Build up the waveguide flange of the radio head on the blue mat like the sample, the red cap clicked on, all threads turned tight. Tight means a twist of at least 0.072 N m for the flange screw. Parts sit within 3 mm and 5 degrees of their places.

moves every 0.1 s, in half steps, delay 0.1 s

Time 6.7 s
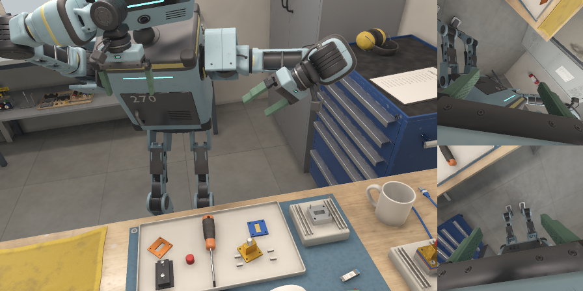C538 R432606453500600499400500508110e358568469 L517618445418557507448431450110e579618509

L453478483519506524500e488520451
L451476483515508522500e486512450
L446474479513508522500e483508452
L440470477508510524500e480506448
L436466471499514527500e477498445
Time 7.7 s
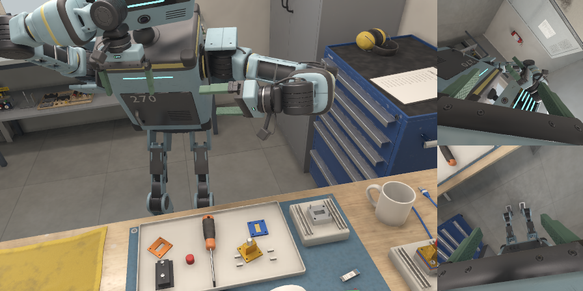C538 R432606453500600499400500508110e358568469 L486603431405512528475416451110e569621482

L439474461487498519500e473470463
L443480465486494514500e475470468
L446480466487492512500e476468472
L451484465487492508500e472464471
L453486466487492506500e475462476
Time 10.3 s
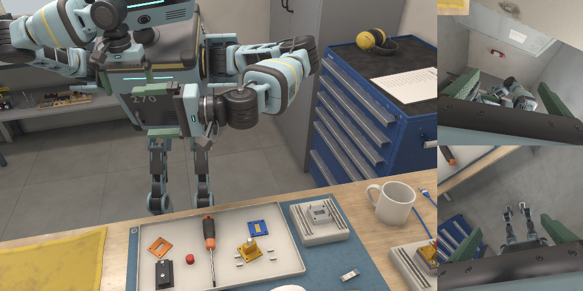C538 R432606453500600499400500508110e359571466 L452592403400502506497401487110e549593464

hold
hold
hold
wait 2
B501502501
B502506503
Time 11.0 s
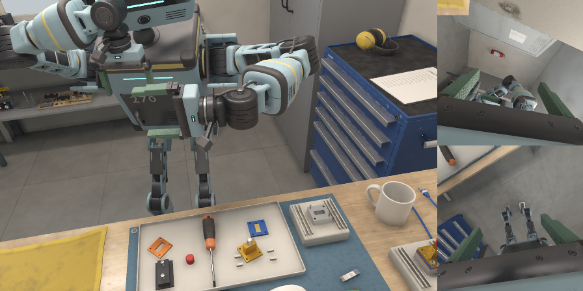C538 R432607453500600499400500508110e359573465 L452592403400502506497401487110e549593464

B504510505
B505514506
B506518508
B507521509
B508524511
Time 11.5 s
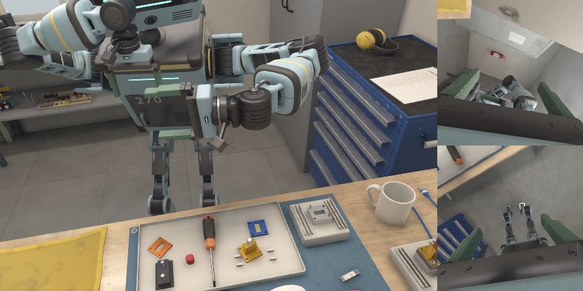C538 R439607450500600499400500506110e366573461 L461592401400502504497401487110e557593464

B509526512
B510529514
B511531515
B512534516
B513536516
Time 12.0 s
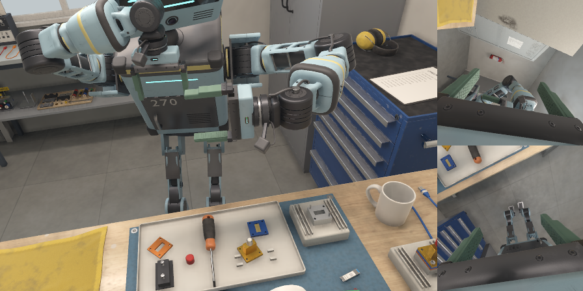C538 R458607445500600499400500501110e385573452 L482592396400502499498401487110e575593464

B513537517
B513538517
B513538517
B513539518
B513538518
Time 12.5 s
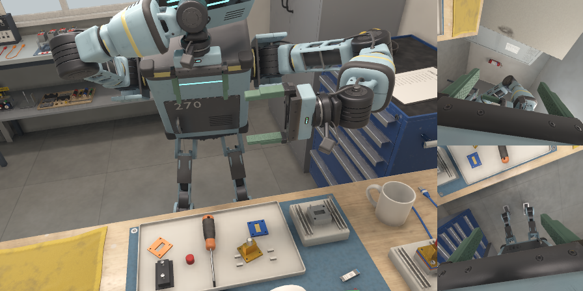C538 R485607438500600499400500495110e411573440 L512592391400502493499401486110e600593465

B513538517
B513537517
B512536517
B511534516
B511532515
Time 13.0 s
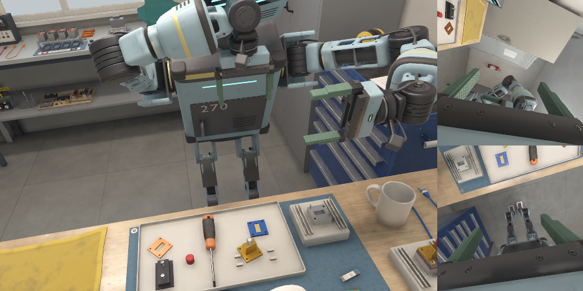C538 R512607433500600499401500488110e438573431 L542592388401502486500401486110e625593468

B511530514
B510527512
B509524511
B507521510
B506518508
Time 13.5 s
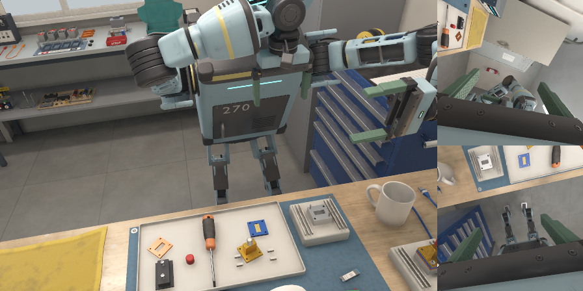C538 R533607431500600499401500483110e459573424 L565592387402502481500401486110e644593471

B505514507
B504510505
B502507503
hold
hold
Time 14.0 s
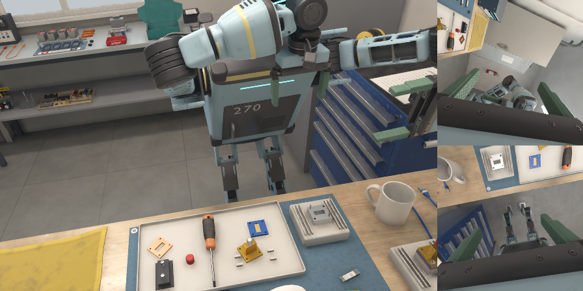C538 R543607430500600499402500481110e469573422 L576592387402502479501401486110e652593473

hold
hold
hold
hold
hold
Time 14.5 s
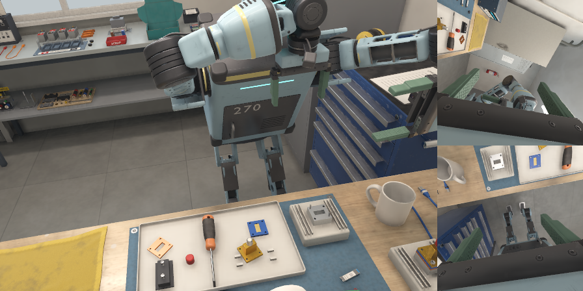C538 R542607430500600499402500481110e469573422 L575592388402502479501401486110e652593473

hold
R487506493500504500460 L502502511500498494500
R473516486500506500460 L503502527503498486500e516498527
R451528476500512500460 L507502551505496474500e524490547
R432538465500518500469 L511504570505492462500e528480565
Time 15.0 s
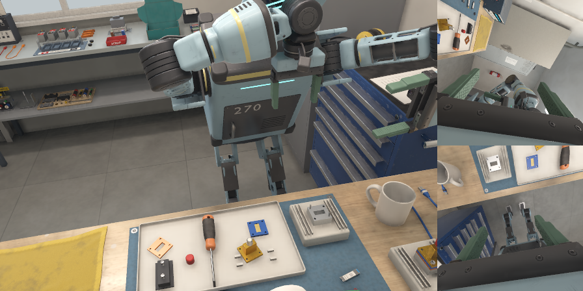C538 R540608429500600499401500483089e466574421 L576592391403507478496401485110e654593475

R421544459500520500500 L512504585506492453500e526474575
R417546458500522500500 L513506589507492451500e520478569
R414550457500522500500 L517508591507490451500e516484563
R414550457500522500500 L520506588507490451500e512490551
R415548457500522500500 L517504578507492456500e507494534
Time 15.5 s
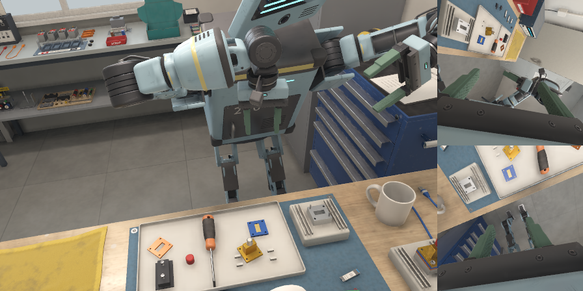C538 R516622417500600499400501504058e444583419 L579594415419551471455414477110e660588494

R416548455500522500500 L514502562506494464500e504498518
R416548455501522503500 L510502544505496474500e501498509
R416548455501522503500 L508502526503498484500e501498504
R416548455500522500500 L504502512
R415548457500522500500
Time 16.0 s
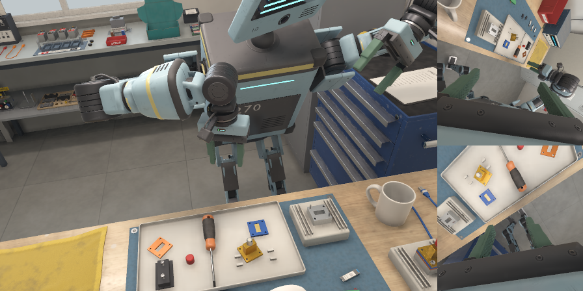C538 R493635404500600500403500525058e422594423 L582594428436571470436429471110e661587500

R414550457500522500500
R416548455499520502500e447528534
R414548455499522502500
R416546455500522500500
R415548457500522500500
